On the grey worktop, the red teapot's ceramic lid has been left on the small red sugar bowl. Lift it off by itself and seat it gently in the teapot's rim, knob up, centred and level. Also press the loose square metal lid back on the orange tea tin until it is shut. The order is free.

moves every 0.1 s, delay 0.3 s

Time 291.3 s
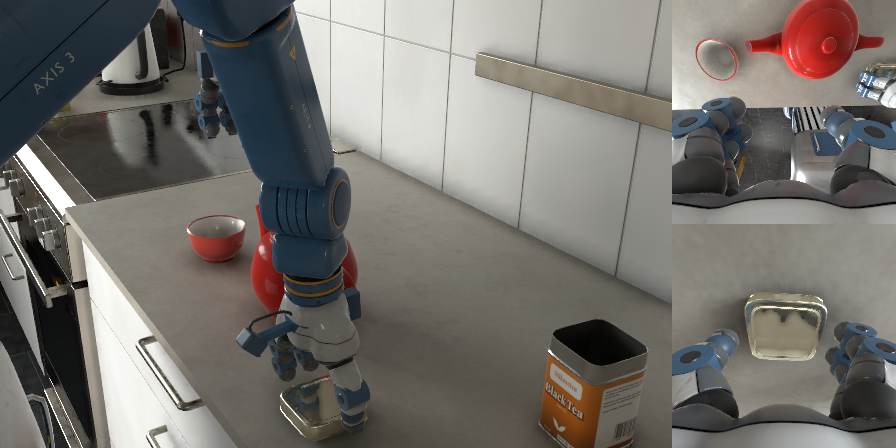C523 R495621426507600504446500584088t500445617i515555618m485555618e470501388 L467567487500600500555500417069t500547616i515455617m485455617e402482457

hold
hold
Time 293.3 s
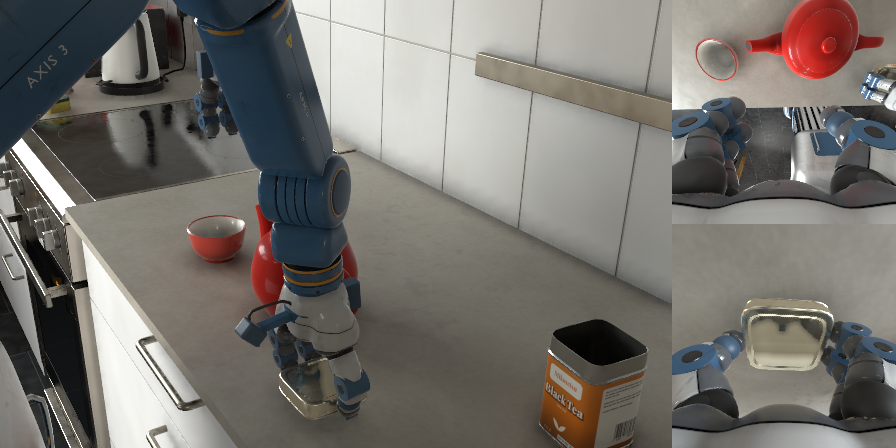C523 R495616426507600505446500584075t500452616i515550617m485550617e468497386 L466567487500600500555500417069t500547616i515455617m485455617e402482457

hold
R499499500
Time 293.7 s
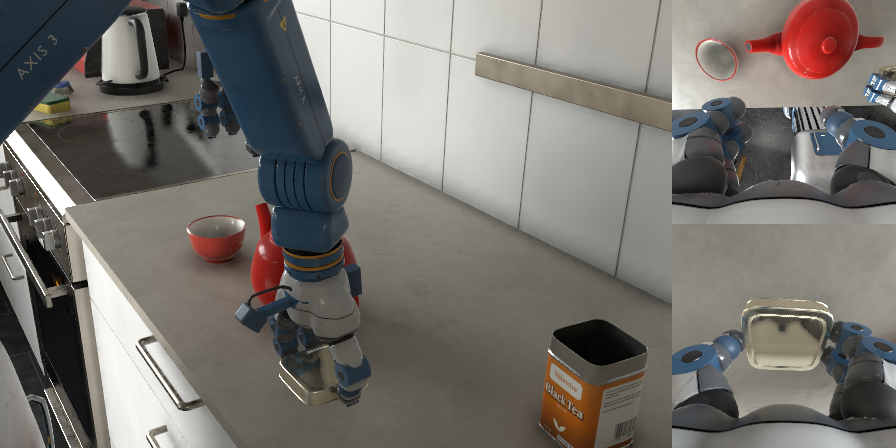C523 R495613426507600505446500584075t500452616i515550617m485550617e467496385 L467567487500600500555500417069t500547616i515455617m485455617e402482457

R500500499
hold
R500500499
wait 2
R507491499500501500500
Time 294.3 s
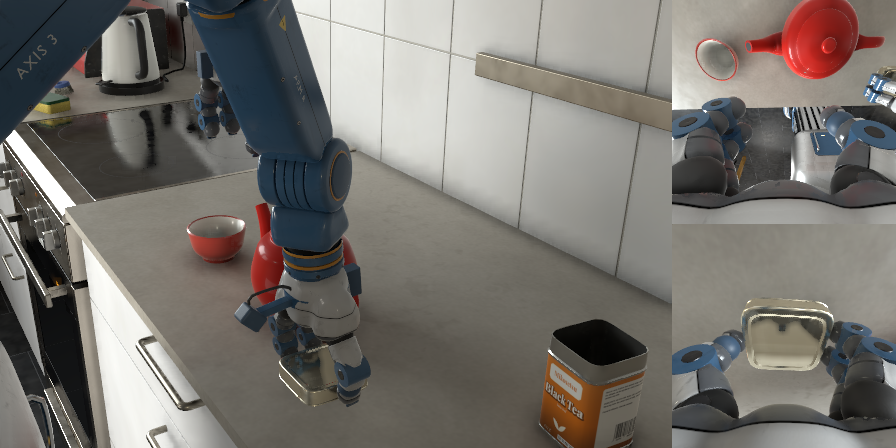C523 R495613426507600505446500584075t500452616i515550617m485550617e467496385 L466567487500600500555500417069t500547616i515455617m485455617e402482457

R516481498
R528474496501502500500
R538470495
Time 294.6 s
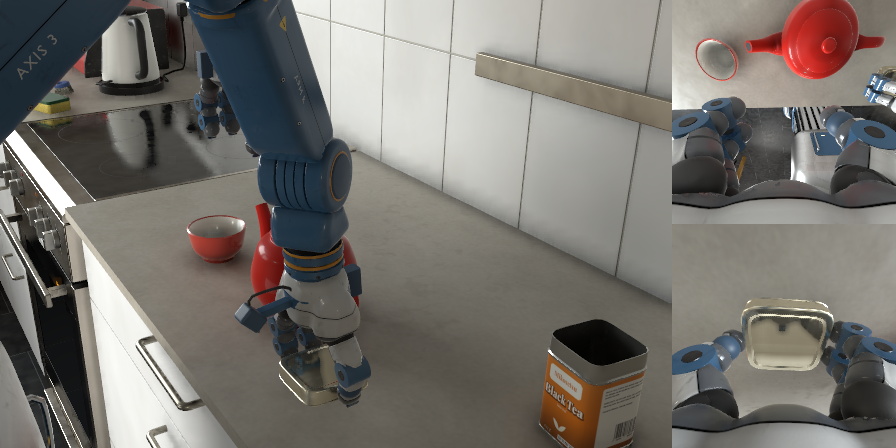C523 R495613426507600505446500584075t500452616i515550617m485550617e467496385 L466567487500600500555500417069t500547616i515455617m485455617e402482457

R544471495500502500500
R547475495500502500500
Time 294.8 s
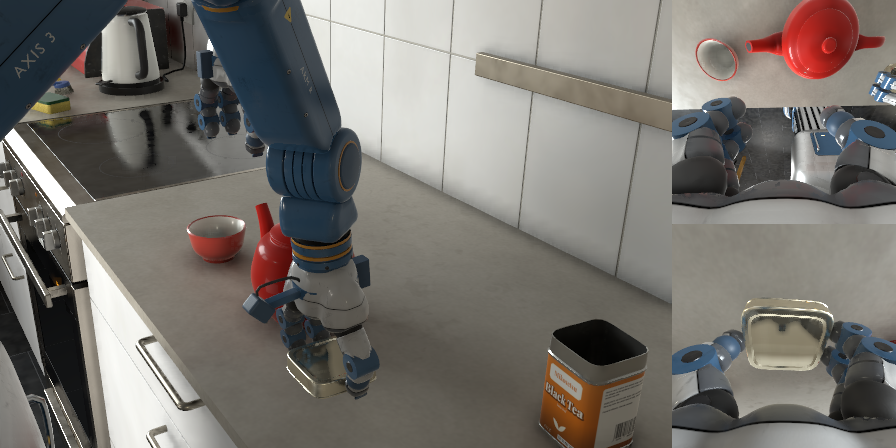C523 R498609426507600505447500585075t500452616i515550617m485550617e468494382 L466567487500600500555500417069t500547616i515455617m485455617e402482457

R549480495500502500500
R550483494500503500500
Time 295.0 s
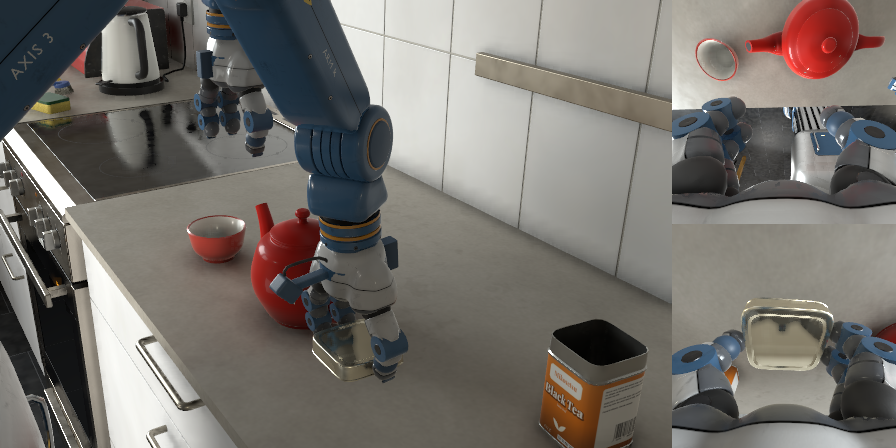C523 R506602424507600505448499586075t500452616i515550617m485550617e470493377 L466567487500600500555500417069t500547616i515455617m485455617e402482457

R551487494
R552490493501502500500
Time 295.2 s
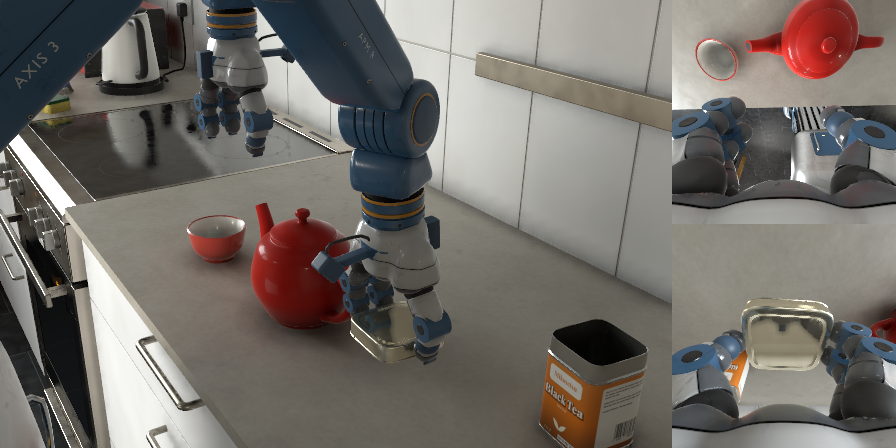C523 R514598424507600505449499586075t500452616i515550617m485550617e474495374 L466567487500600500555500417069t500547616i515455617m485455617e402482457

R552494494501502500500
R552497494500502500500
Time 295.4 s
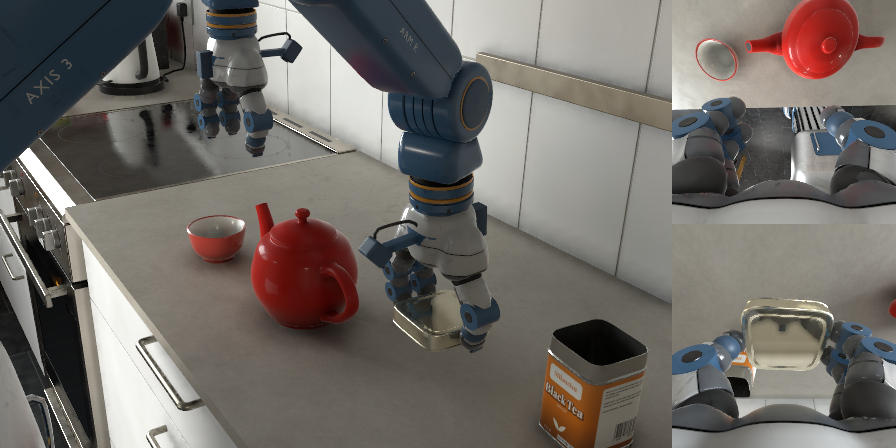C523 R525594422507600505451499587075t500452616i515550617m485550617e477498373 L466567487500600500555500417069t500547616i515455617m485455617e402482457

R546500495500502500500
R537503496
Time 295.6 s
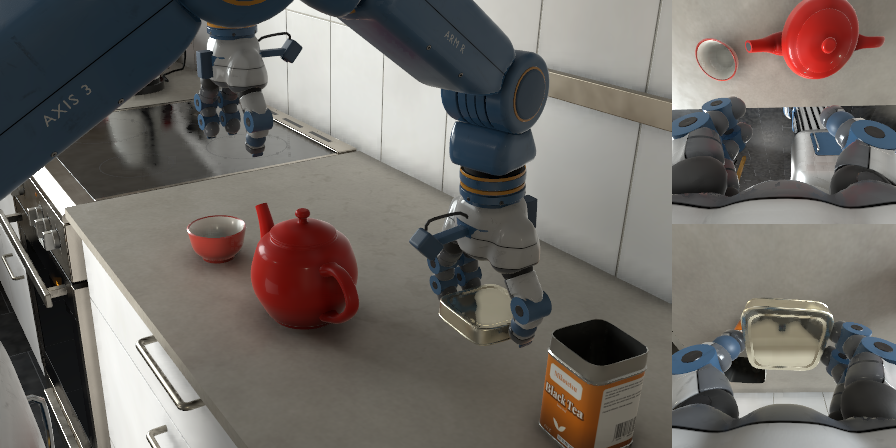C523 R539591421507600505453499588075t500452616i515550617m485550617e482503372 L466567487500600500555500417069t500547616i515455617m485455617e402482457

R526504497
R517505498
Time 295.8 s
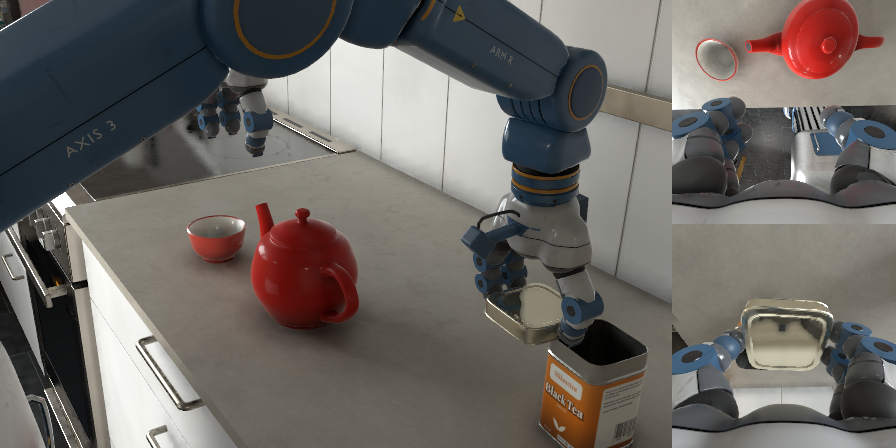C523 R550590419506600505454499589075t500452616i515550617m485550617e487512374 L466567487500600500555500417069t500547616i515455617m485455617e402482457

R510503499
R505502500
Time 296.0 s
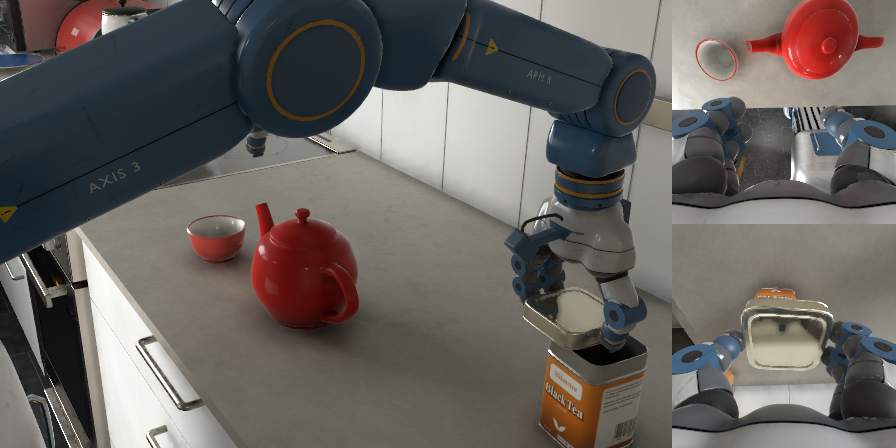C523 R559591418506600505455498589075t500452616i515550617m485550617e491521375 L467567487500600500555500417069t500547616i515455617m485455617e402482457

hold
hold
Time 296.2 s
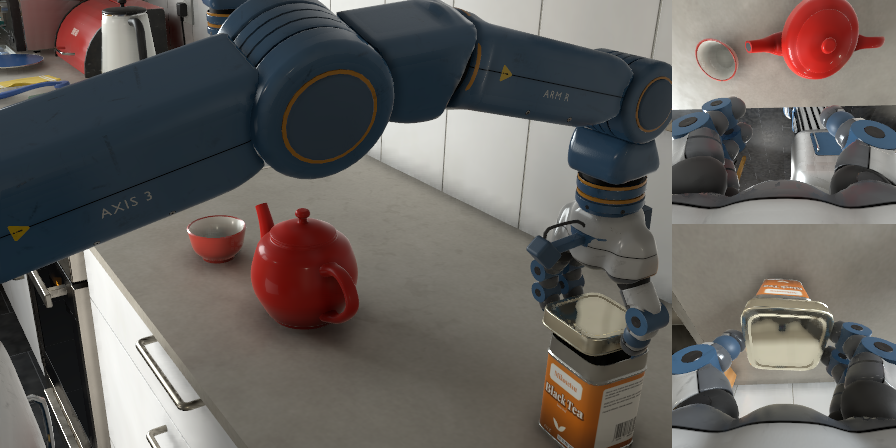C523 R563592418506600505455498589075t500452616i515550617m485550617e493528377 L467567487500600500555500417069t500547616i515455617m485455617e402482457

hold
hold
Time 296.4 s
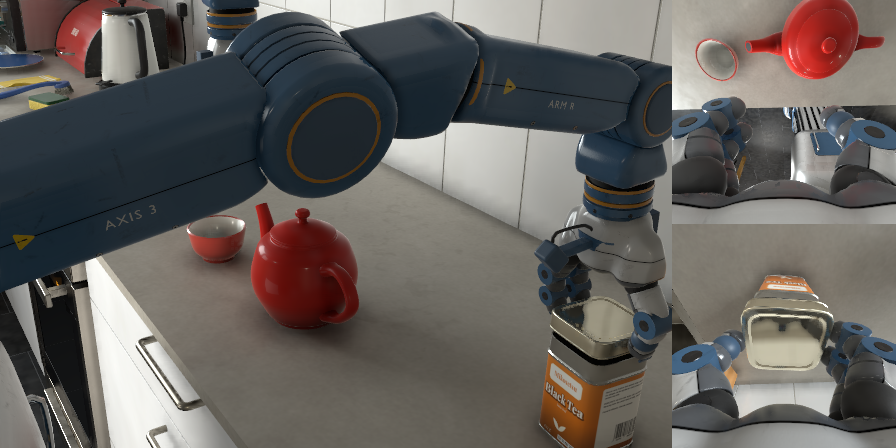C523 R564593418506600505455498589075t500452616i515550617m485550617e493530377 L467567487500600500555500417069t500547616i515455617m485455617e402482457

hold
R500499500
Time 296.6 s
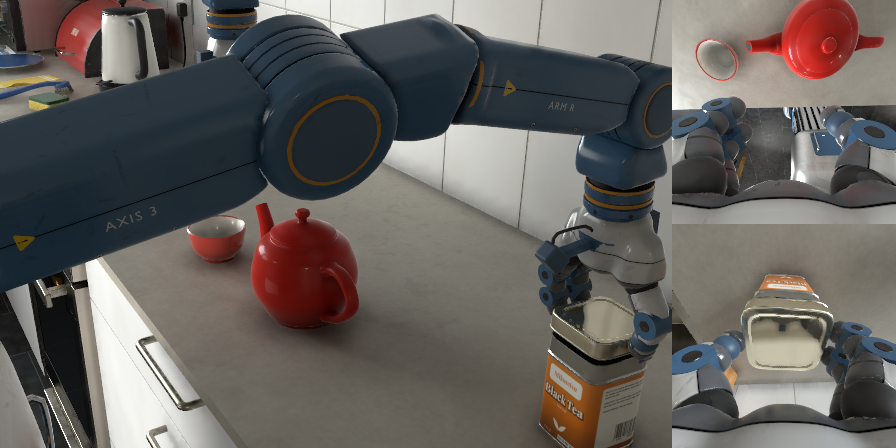C523 R564593418506600505455498589075t500452616i515550617m485550617e493530377 L466567487500600500555500417069t500547616i515455617m485455617e402482457

hold
R499499500
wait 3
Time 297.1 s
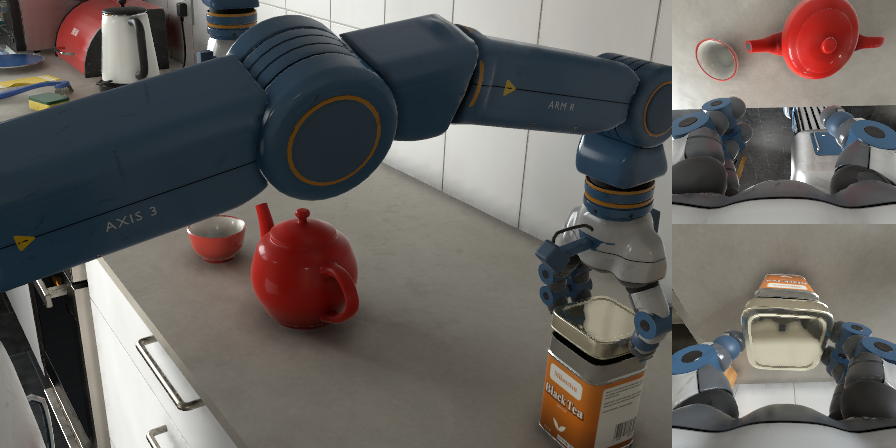C523 R564593418507600505455498589075t500452616i515550617m485550617e493530378 L467567487500600500555500417069t500547616i515455617m485455617e402482457

R499502500
R499504500
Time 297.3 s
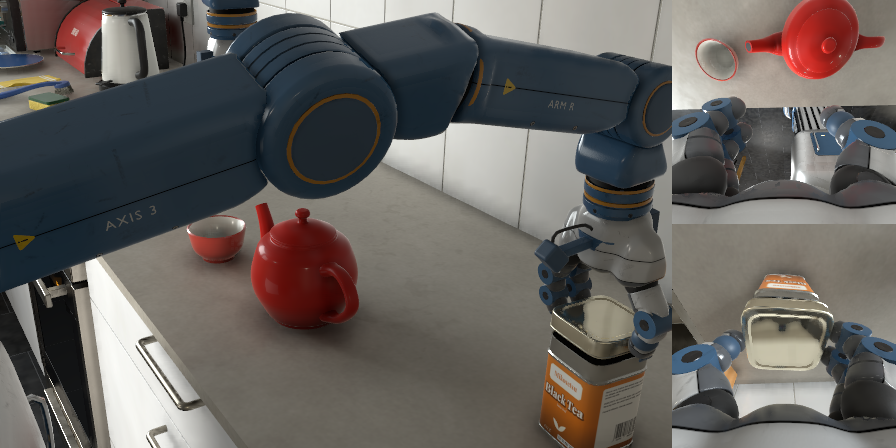C523 R564593418507600505455498589075t500452616i515550617m485550617e493530377 L466567487500600500555500417069t500547616i515455617m485455617e402482457

R500504500
R500505500
R499505500
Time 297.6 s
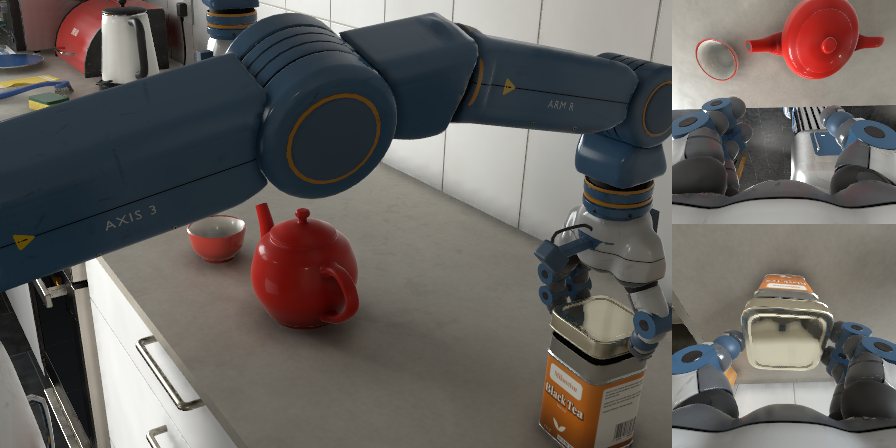C523 R564593418507600505455498589075t500452616i515550617m485550617e493530377 L467567487500600500555500417069t500547616i515455617m485455617e402482457

R499505499
R499506499
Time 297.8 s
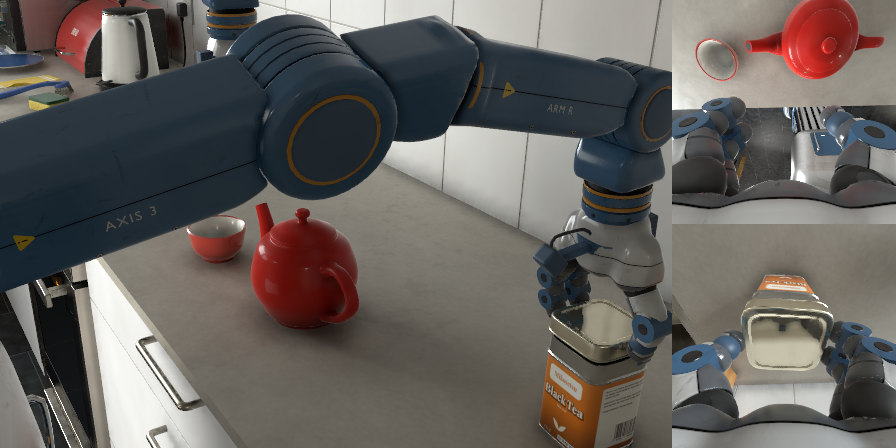C523 R564594418507600505455498589075t500452616i515550617m485550617e493531378 L466567487500600500555500417069t500547616i515455617m485455617e402482457

R500508499
R500510500
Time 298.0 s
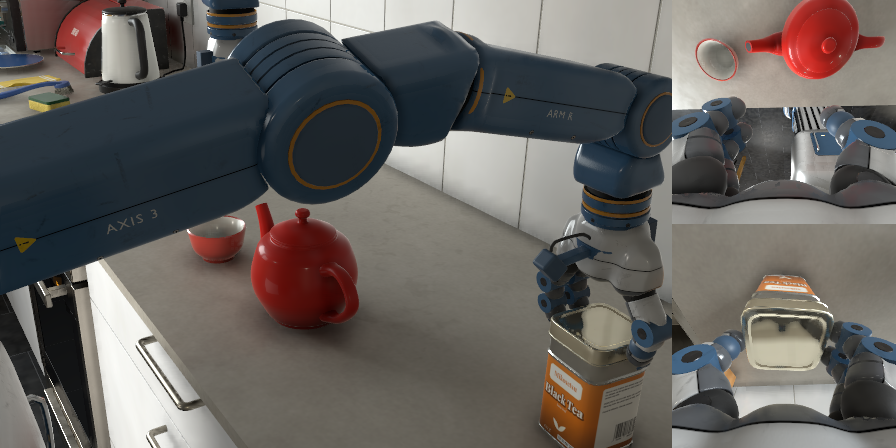C523 R564595418507600505455498589075t500452616i515550617m485550617e493531378 L467567487500600500555500417069t500547616i515455617m485455617e402482457

R500512500
R499513499501500501500
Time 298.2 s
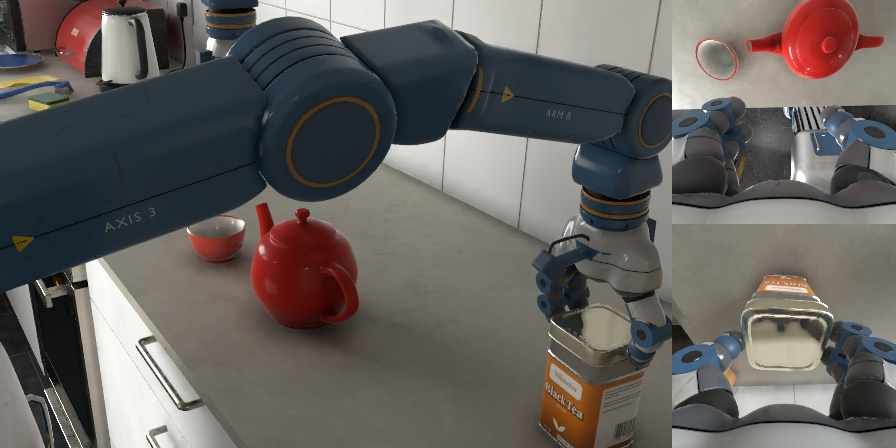C523 R564595418507600505455499589075t500452616i515550617m485550617e493531378 L466567487500600500555500417069t500547616i515455617m485455617e402482457

R499515499
R501511500
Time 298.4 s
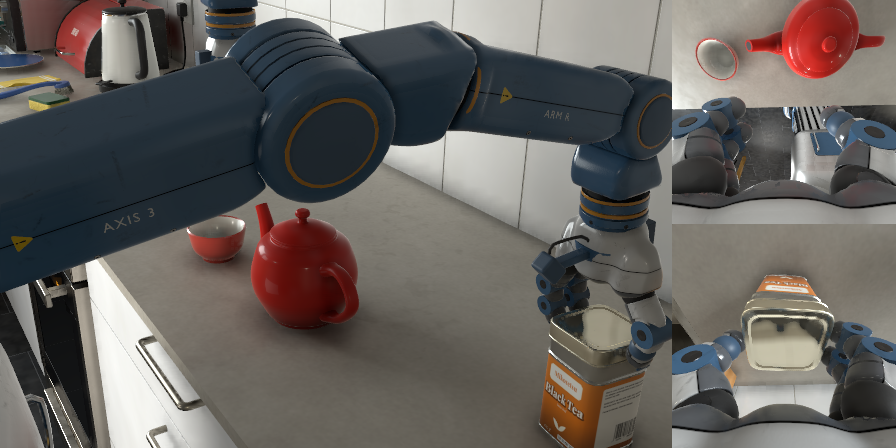C523 R564595418508600505455499589075t500453615i515550617m485550617e493531378 L466567487500600500555500417069t500547616i515455617m485455617e402482457

R500507500
R500509500
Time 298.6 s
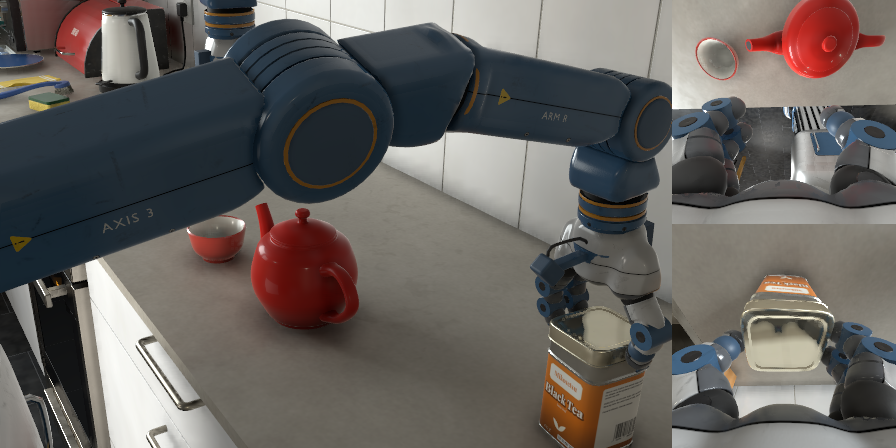C523 R564596418508600504455500589075t500452615i515550617m485550617e493531378 L466567487500600500555500417069t500547616i515455617m485455617e402482457

R500512500t500524495i500480498m500479498
R500514500
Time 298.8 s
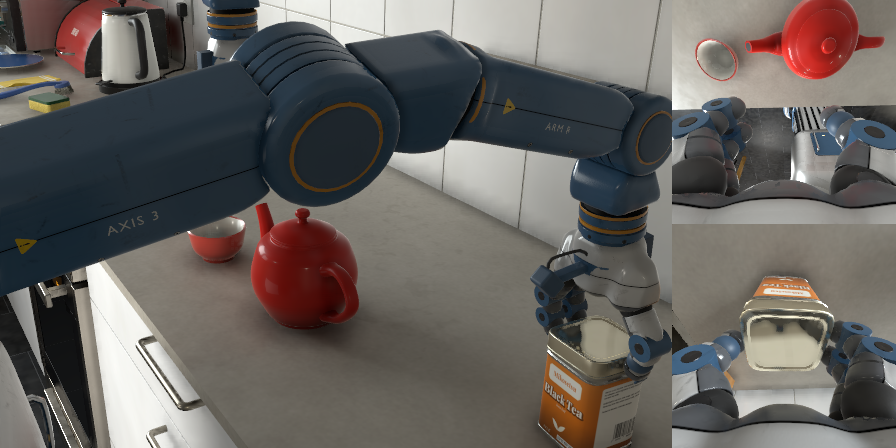C523 R564599418507600505455498589075t500452615i516550617m485550617e494532377 L466567487500600500555500417069t500547616i515455617m485455617e402482457

R500516500
R500517500
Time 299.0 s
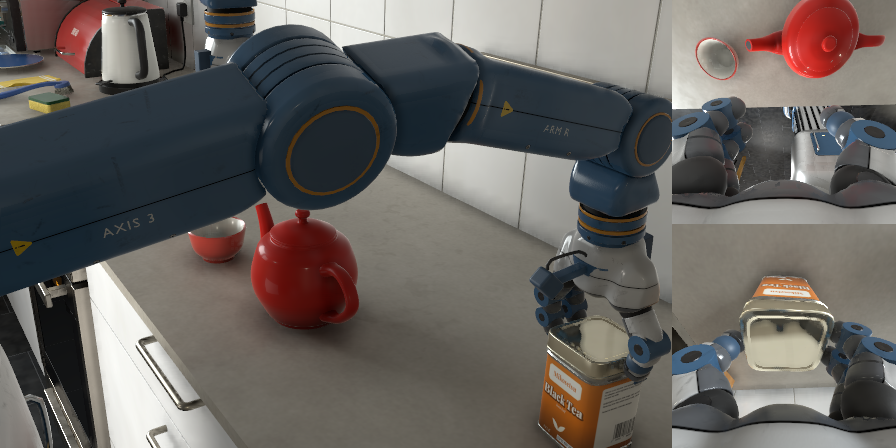C523 R564599418507600506455498589075t500452615i515550617m485549617e494532377 L466567487500600500555500417069t500547616i515455617m485455617e402482457

R502502501500500500500
R501501500499500501500
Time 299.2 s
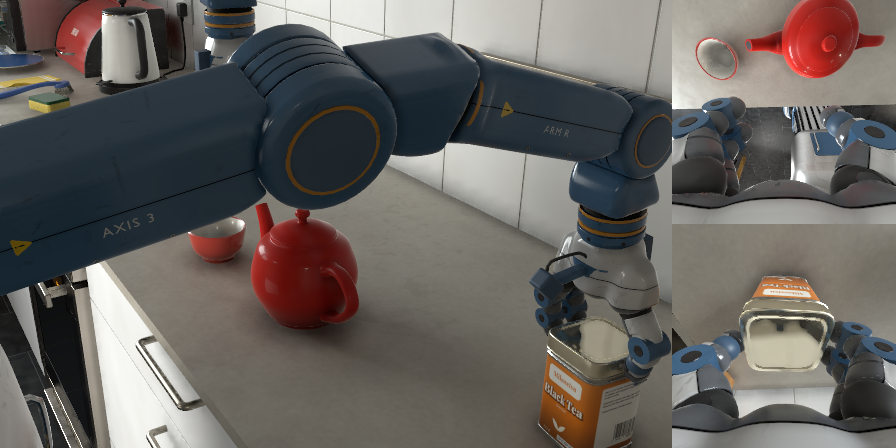C523 R564599418508600506455498589075t500452615i516550617m485549617e494532377 L466567487500600500555500417069t500547616i515455617m485455617e402482457

hold
hold
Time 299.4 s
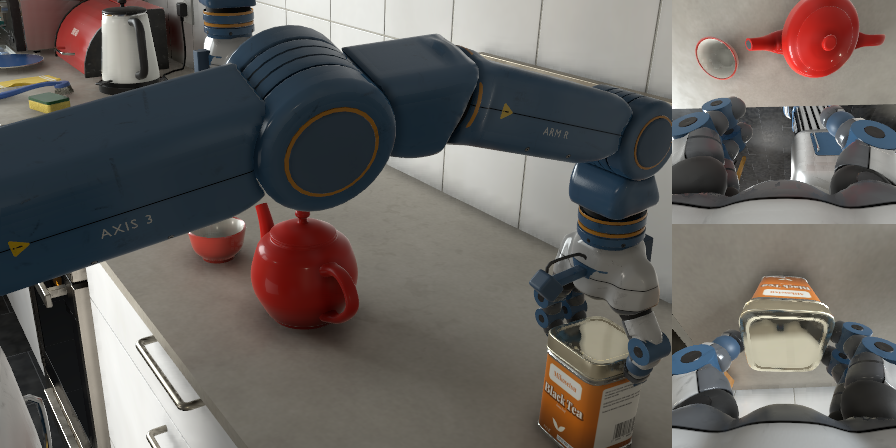C523 R564599418508599507455497589075t500452615i516550617m485550617e494532377 L466566487500600500555500417069t500547616i515455617m485455617e402482457

R500503500
hold
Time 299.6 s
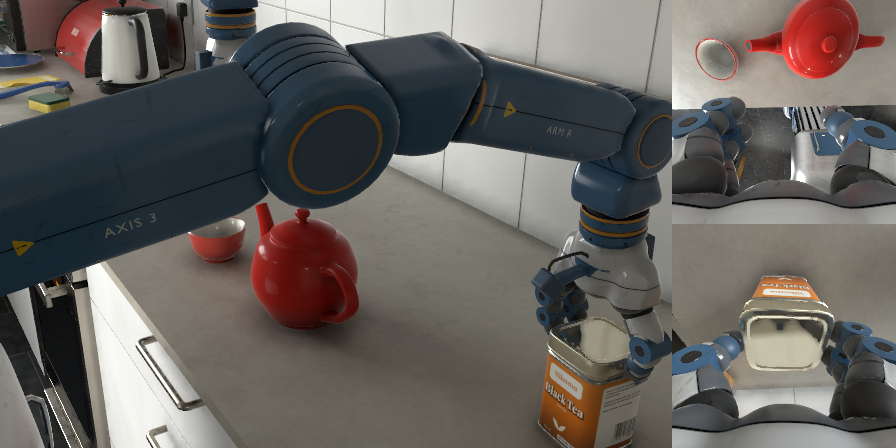C523 R564599418507600507455497589075t500452615i516550617m485550617e494532377 L467567487500600500555500417069t500547616i515455617m485455617e402482457

Rt500523495m499480497
R499502500t500511499i500490500m500490500
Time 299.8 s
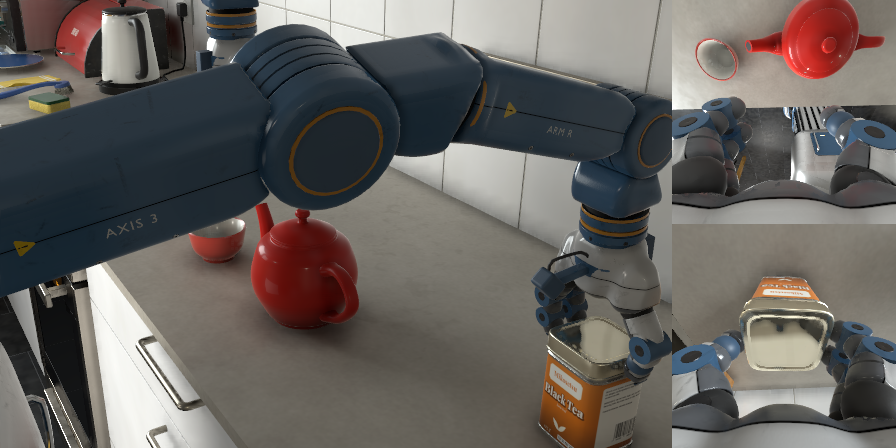C523 R564599418507600507455497589075t500452615i516550617m485550617e494532377 L466567487500600500555500417069t500547616i515455617m485455617e402482457

Rt500499500i500499500m500499500
Ri500501500m500501500
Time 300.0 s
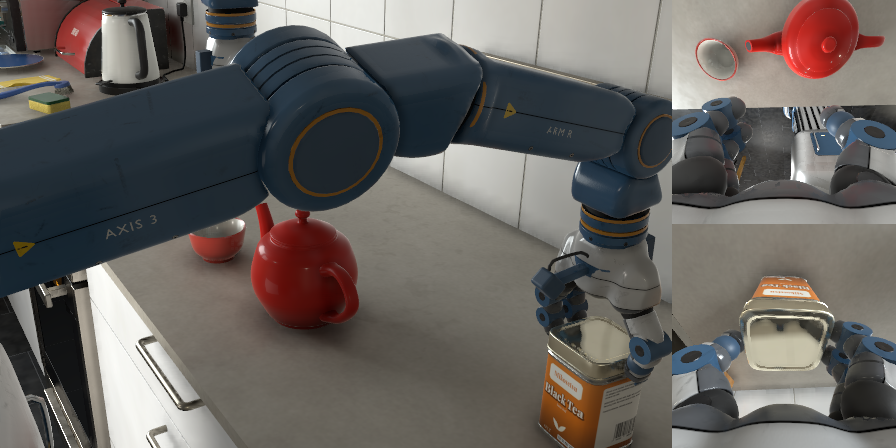C523 R564599418507600507455497589075t500452615i516550617m485550617e494532377 L466567487500600500555500417069t500547616i515455617m485455617e402482457

R500501500499500500500t500499500i500502500m500502500
R500500500t500499500i500502500m500502500
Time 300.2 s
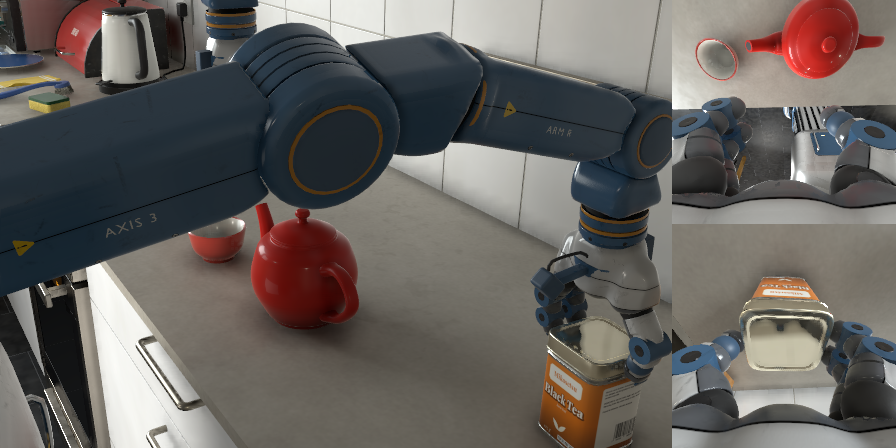C523 R564599418507600507455497589076t500451615i516550617m485550617e494532377 L466567487500600500555500417069t500547616i515455617m485455617e402482457

R500499500t500498500i500503500m500503500
R500495500t500490500i500508500m500509500
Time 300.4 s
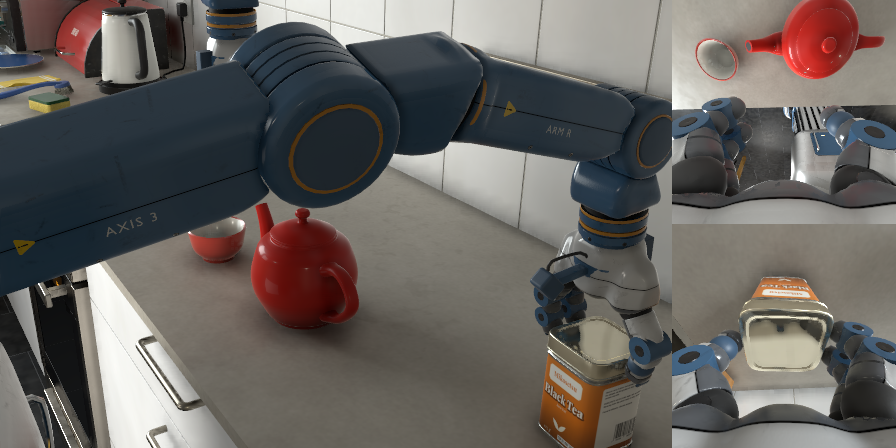C523 R564599418507600507455497589078t500450615i516551617m485551617e494531377 L466567487500600500555500417069t500547616i515455617m485455617e402482457

R499489500t500483500i500513500m500511500
R499480499t500487500i499513500m500511500
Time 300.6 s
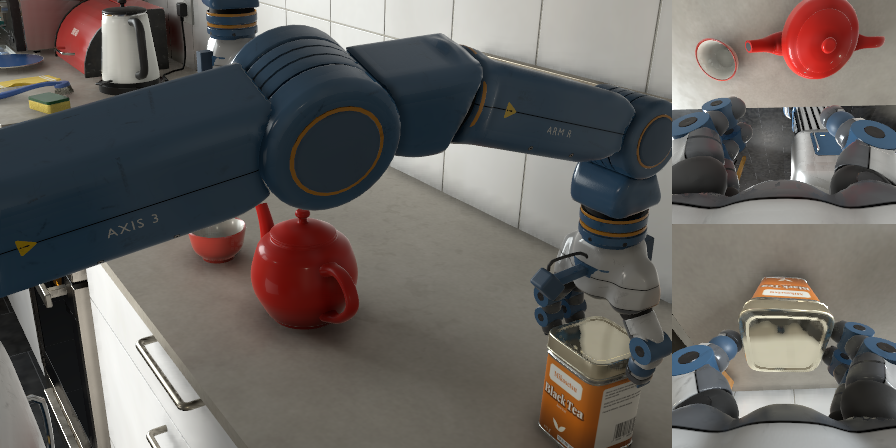C523 R564599418507600506455498589081t500449615i516552617m485552617e494532377 L467567487500600500555500417069t500547616i515455617m485455617e402482457

R499470499t500491500i499508500m500508500
R497466492499500501500
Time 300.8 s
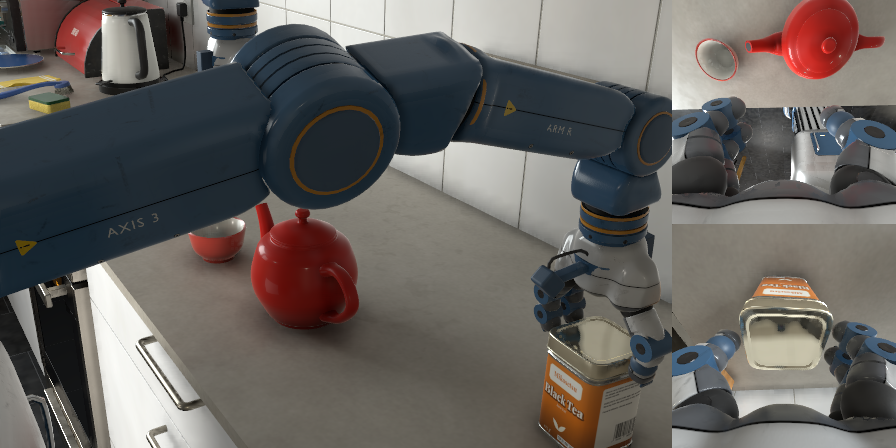C523 R564598418507600506455498589090t500444616i516556617m485556618e494532377 L467567487500600500555500417069t500547616i515455617m485455617e402482457

R493466482498500502500i500501500
R490474471497500503500
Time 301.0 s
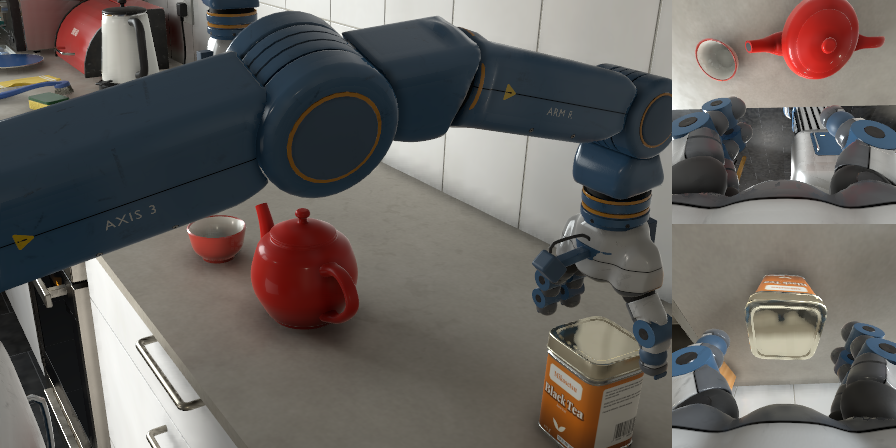C523 R564593418507600506455498589107t500435616i516565617m485563618e493530377 L467567487500600500555500417069t500547616i515455617m485455617e402482457

R487484462496500503500
R487492462497500503500
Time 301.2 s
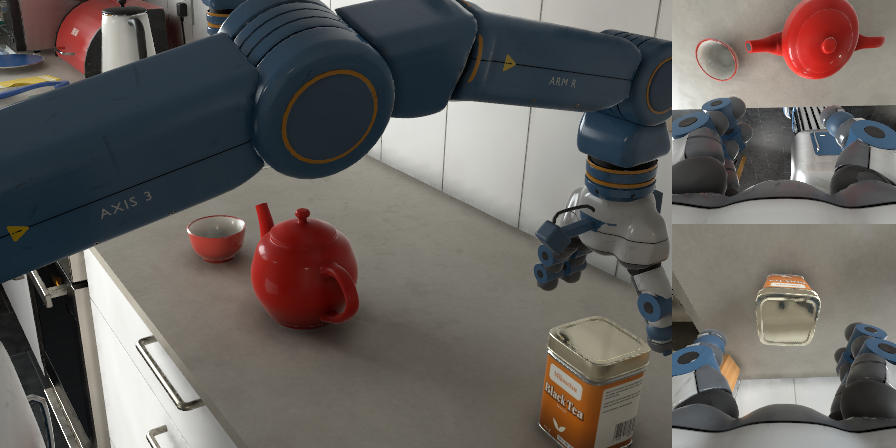C523 R563588417506600505455498589111t500433616i515566617m485566617e493526376 L467567487500600500555500417069t500547616i515455617m485455617e402482457

R489495469498500503500
R492497478498500503500
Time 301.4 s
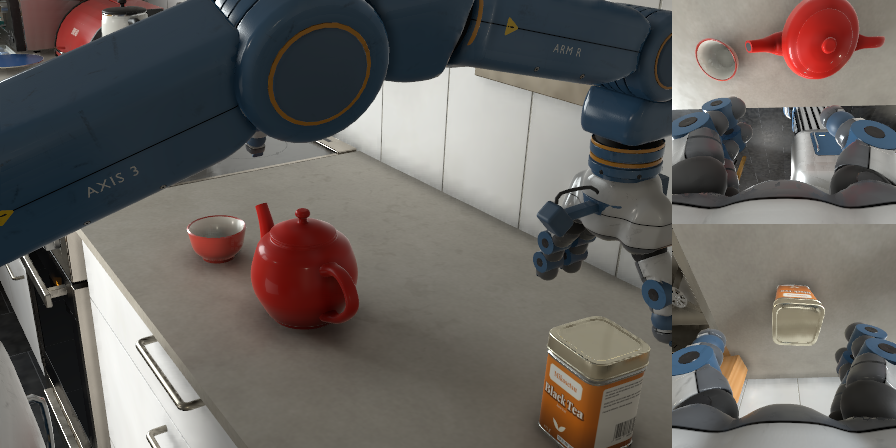C523 R561581409504600503455500589112t500432616i515567617m485567617e491519372 L466567487500600500555500417069t500547616i515455617m485455617e402482457

R495498486
R497499493
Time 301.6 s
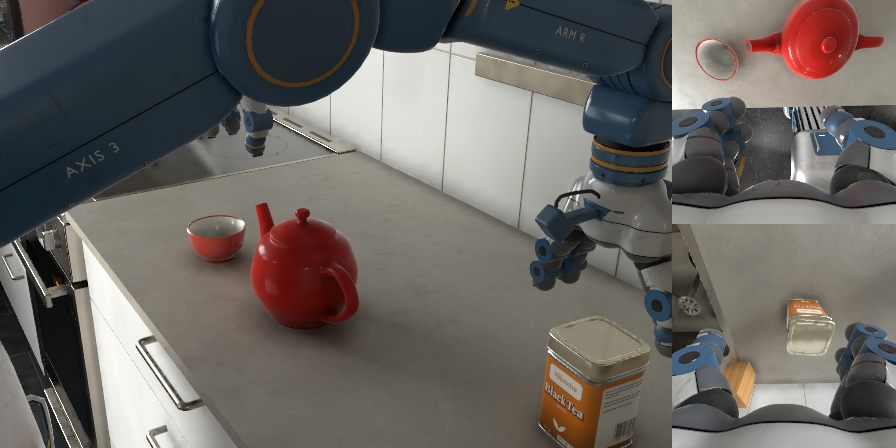C523 R558579401502600501455500589112t500432616i515567617m485567617e490512366 L466567487500600500555500417069t500547616i515455617m485455617e402482457

hold
hold
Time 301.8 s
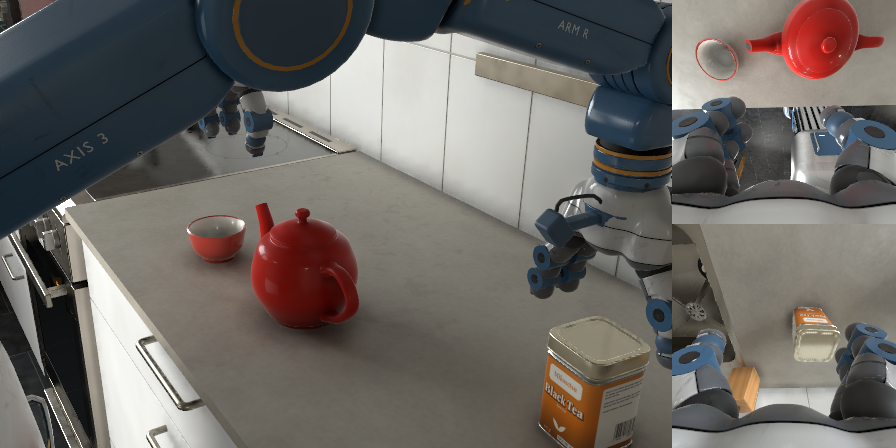C523 R556579397500600499455501589112t500432616i515567617m485567617e489509363 L466567487500600500555500417069t500547616i515455617m485455617e402482457

hold
hold
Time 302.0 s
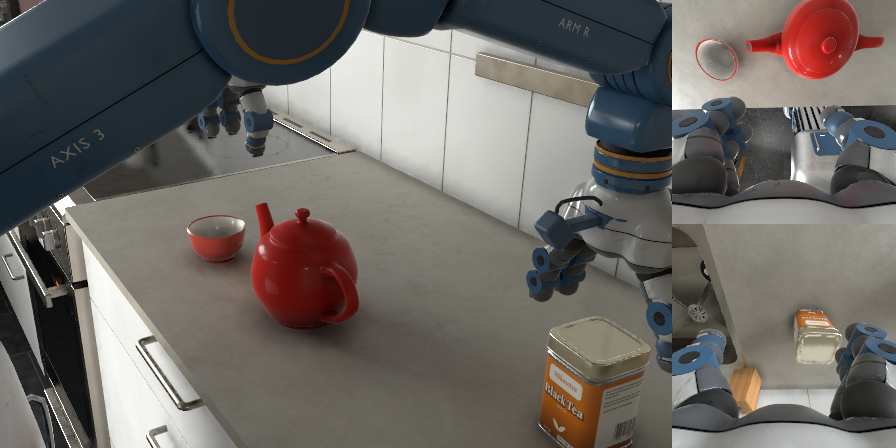C523 R556579396500600499455501589112t500432616i515567617m485567617e488508362 L467567487500600500555500417069t500547616i515455617m485455617e402482457

hold
hold
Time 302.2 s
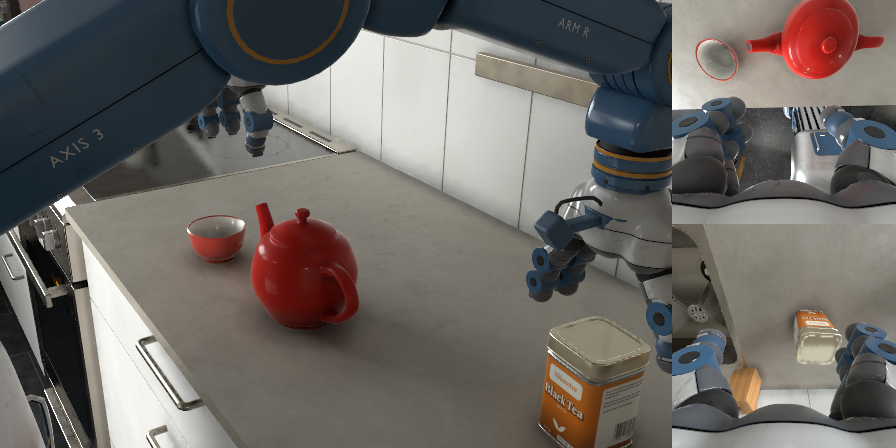C523 R556579396500600499455501589112t500432616i515567617m485567617e488508362 L466567487500600500555500417069t500547616i515455617m485455617e402482457

hold
hold
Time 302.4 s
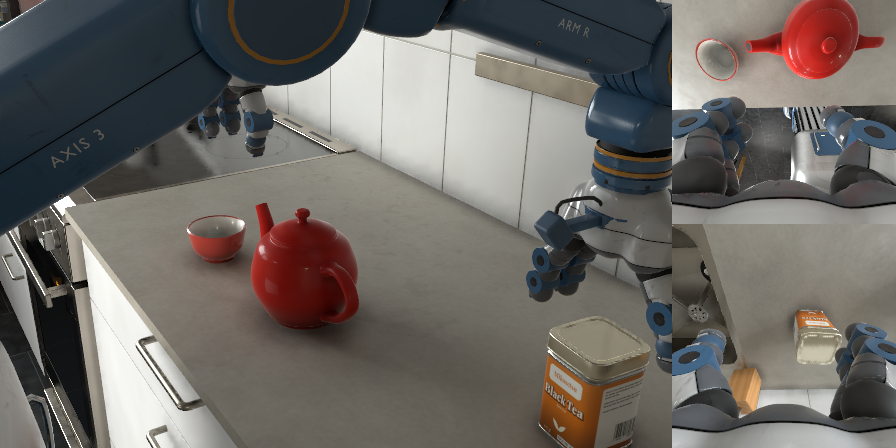C523 R556579396500600499455501589112t500432616i515567617m485567617e488508362 L467567487500600500555500417069t500547616i515455617m485455617e402482457

hold
hold
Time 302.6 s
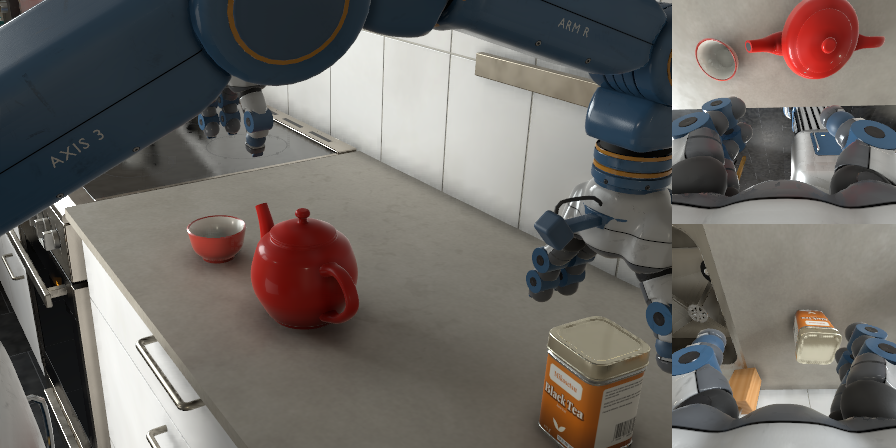C523 R556579396500600499455501589112t500432616i515567617m485567617e489508362 L466567487500600500555500417069t500547616i515455617m485455617e402482457

hold
hold
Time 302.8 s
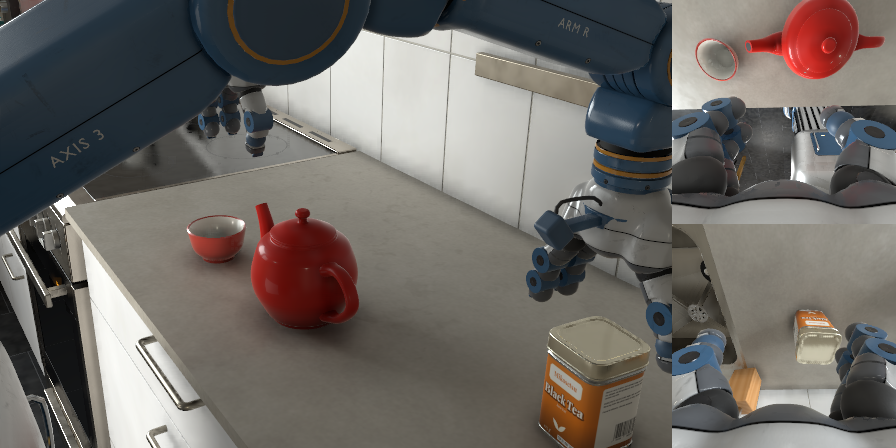C523 R556579396500600499455501589112t500432616i515567617m485567617e488508362 L466567487500600500555500417069t500547616i515455617m485455617e402482457

done
